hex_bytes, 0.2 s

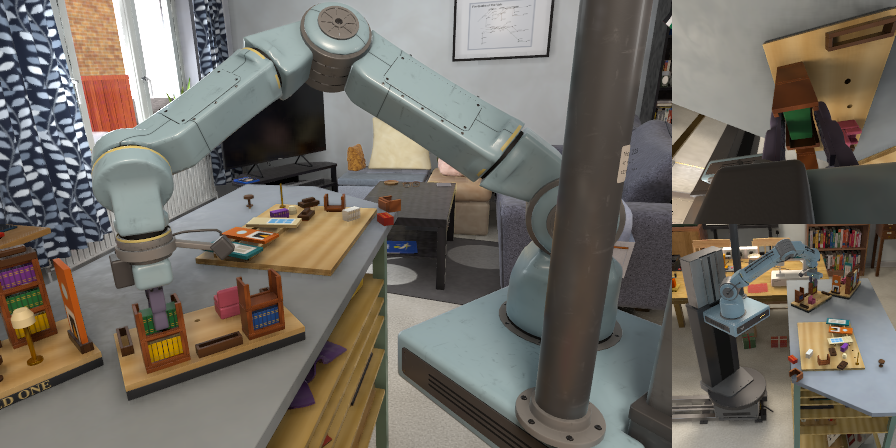R -243 296 528, 0 100 0, -49 0 87, 30. Camera 393, -1 32 95, 100 4 0

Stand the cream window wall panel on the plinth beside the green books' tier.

7D1831704800800800953
